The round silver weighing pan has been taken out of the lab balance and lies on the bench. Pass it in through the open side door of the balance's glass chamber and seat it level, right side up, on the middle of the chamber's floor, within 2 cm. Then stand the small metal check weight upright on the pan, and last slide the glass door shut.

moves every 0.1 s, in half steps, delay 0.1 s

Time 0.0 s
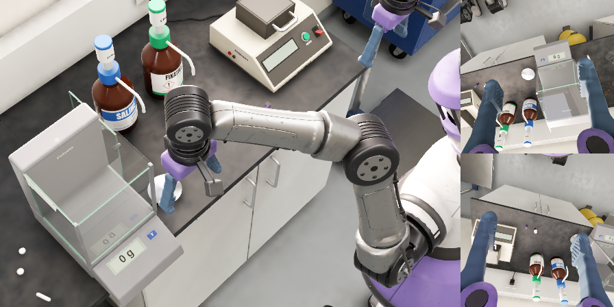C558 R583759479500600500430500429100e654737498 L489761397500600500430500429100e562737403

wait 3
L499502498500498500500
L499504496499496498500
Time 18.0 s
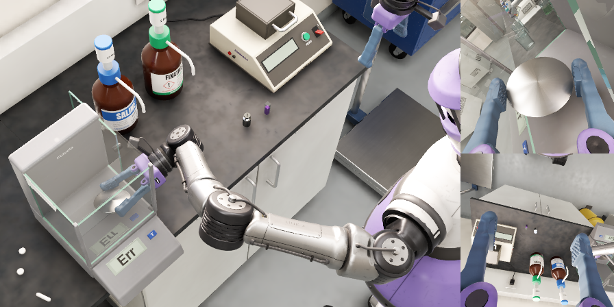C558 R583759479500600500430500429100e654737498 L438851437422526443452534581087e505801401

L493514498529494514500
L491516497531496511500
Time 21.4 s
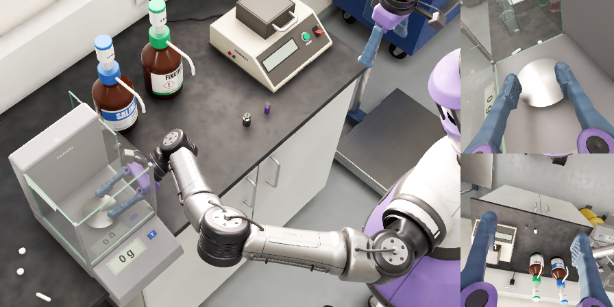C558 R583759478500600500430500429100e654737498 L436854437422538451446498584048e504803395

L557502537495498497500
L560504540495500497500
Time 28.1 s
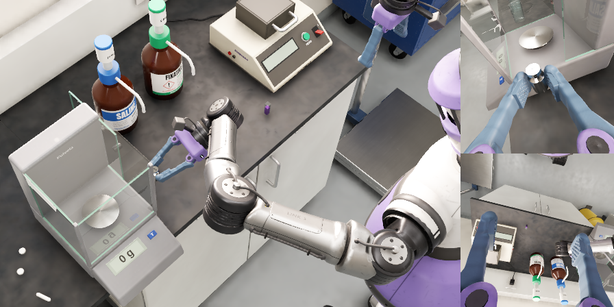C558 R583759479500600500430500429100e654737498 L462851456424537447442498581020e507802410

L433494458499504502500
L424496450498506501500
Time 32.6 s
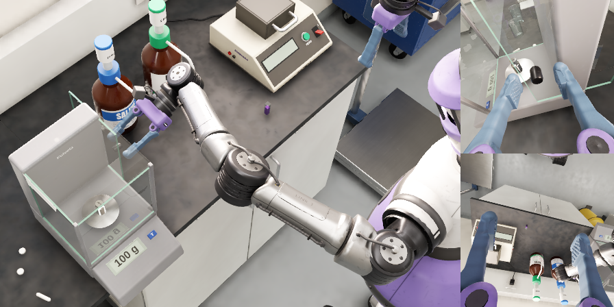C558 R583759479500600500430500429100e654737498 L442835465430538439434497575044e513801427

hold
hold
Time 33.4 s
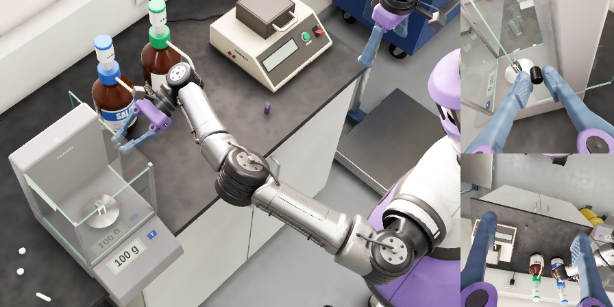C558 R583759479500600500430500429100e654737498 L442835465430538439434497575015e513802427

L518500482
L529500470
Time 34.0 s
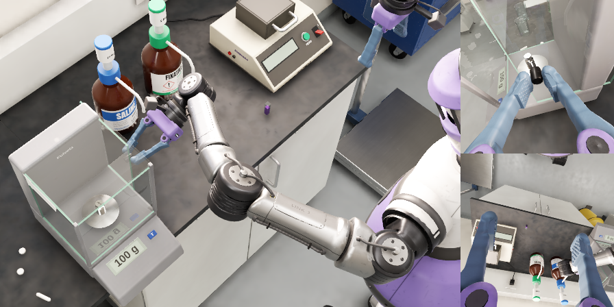C558 R583759479500600500430500429100e654737498 L451836457430538440434497575015e509797415

L540500460e494484460
L534500467e498482473
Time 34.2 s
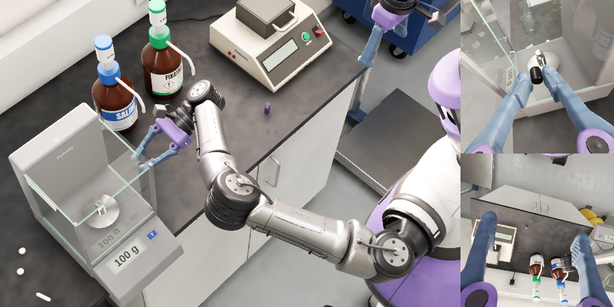C558 R583759479500600500430500429100e654737498 L457836451430538440434497575015e508794407

L525500473e503476482
L518500482e503482491
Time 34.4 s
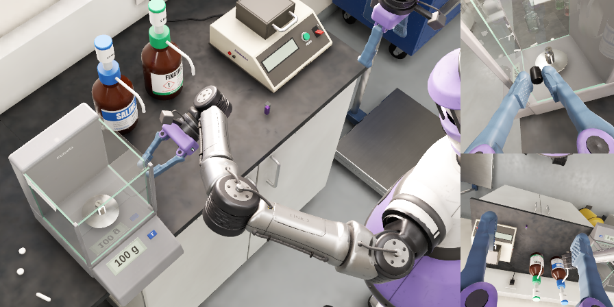C558 R583759479500600500430500429100e654737498 L459836448430538440434497575015e508793405

L513500488e502490493
hold
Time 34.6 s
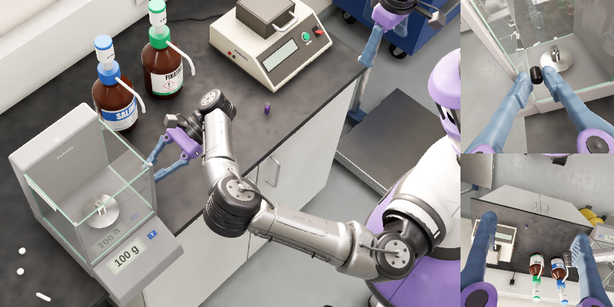C558 R583759479500600500430500429100e654737498 L461836446430538440434497575015e508791404

L505498494
hold
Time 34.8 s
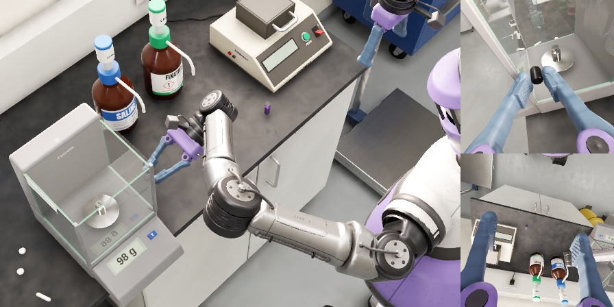C558 R583759479500600500430500429100e654737498 L462836446430538440434497575015e508790403

hold
L503500497498498501517
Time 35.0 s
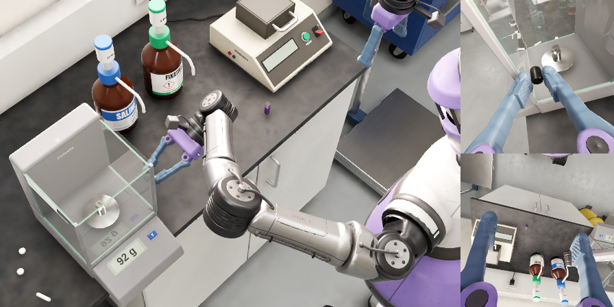C558 R583759479500600500430500429100e654737498 L462836446430538440434497575015e508790403

hold
L501498498
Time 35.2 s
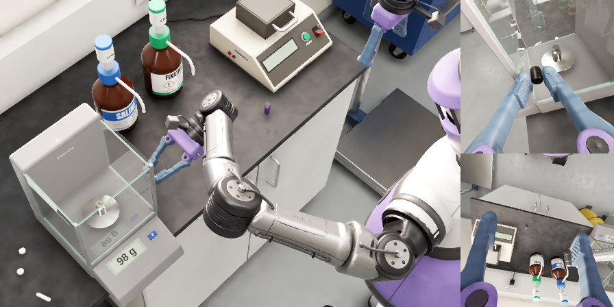C558 R583759479500600500430500429100e654737498 L462836446430537439434497575015e508790403

hold
L499500504
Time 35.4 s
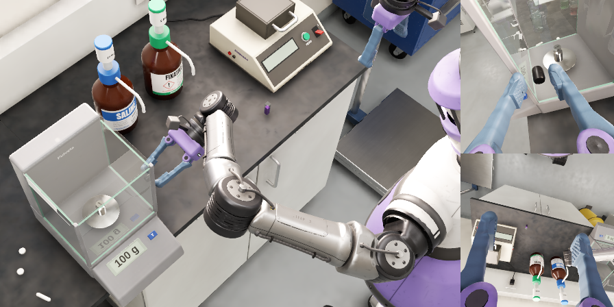C558 R583759478500600500430500429100e654737498 L462836445430537439433497575032e508790403

L508502512
L519500521500500500540e509488522
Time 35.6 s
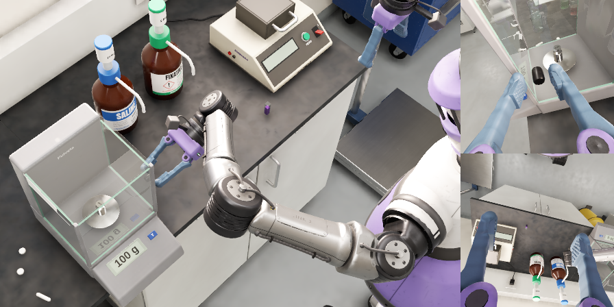C558 R583759479500600500430500429100e654737498 L462836446430537439433497575032e508790404

L532494536500500500540e519474540
L544488547500500500540e525468549
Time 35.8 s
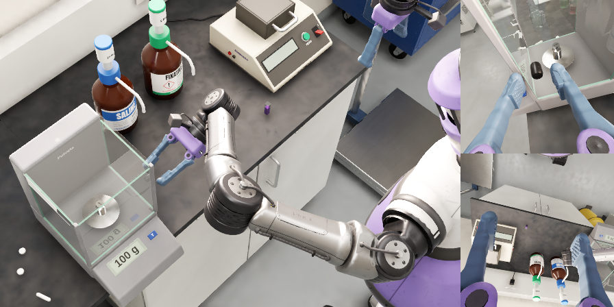C558 R583759478500600500430500429100e654737498 L464836448430537439433498575046e509789406

L552484553500500500529e530468558
L552482553e534468556
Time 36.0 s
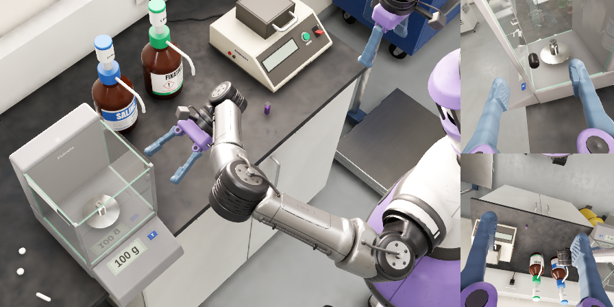C558 R583759479500600500430500429100e654737498 L469835453430537439434497575086e512786412

L543484543e531474547
L531486532e525482532
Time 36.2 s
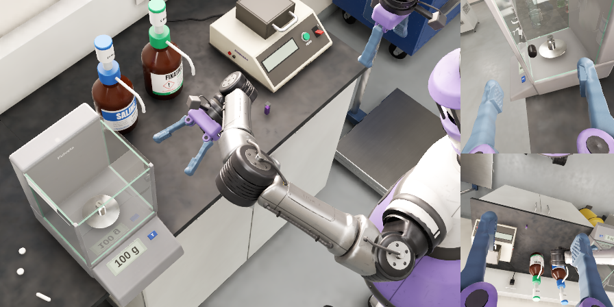C558 R583759479500600500430500429100e654737498 L475833459430537439433497575100e516782418

L515492516e514490517
L506498505
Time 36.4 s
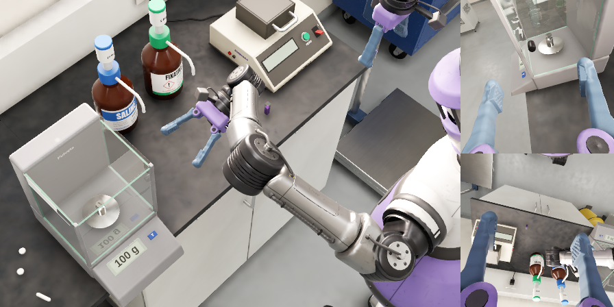C558 R583759479500600500430500429100e654737498 L478831463430537439434497575100e518780422

L500500500
hold
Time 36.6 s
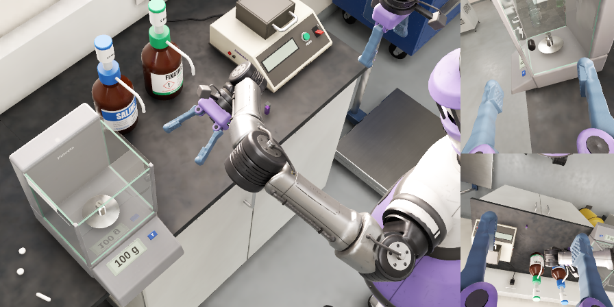C558 R583759479500600500430500429100e654737498 L479831463430537439433497575100e519780423

hold
hold
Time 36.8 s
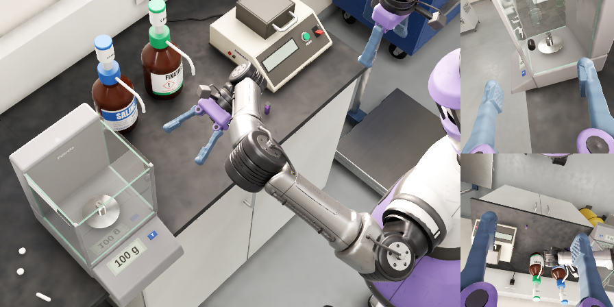C558 R583759479500600500430500429100e654737498 L479831463430537439433497575100e519780423

hold
hold
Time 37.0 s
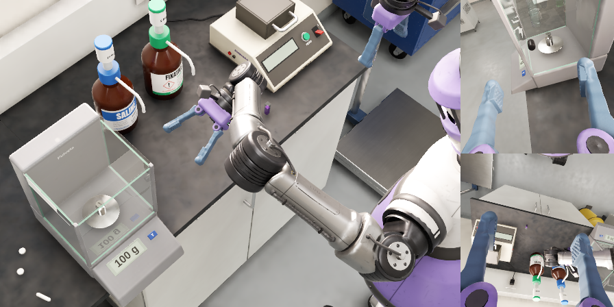C558 R583759479500600500430500429100e654737498 L479831463430537439433497575100e519780423

hold
hold
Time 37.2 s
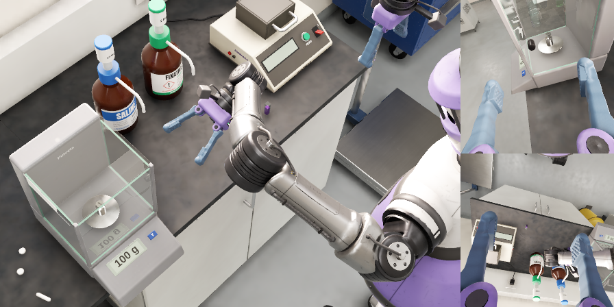C558 R583759479500600500430500429100e654737498 L479831463430537439433497575100e519780423

done
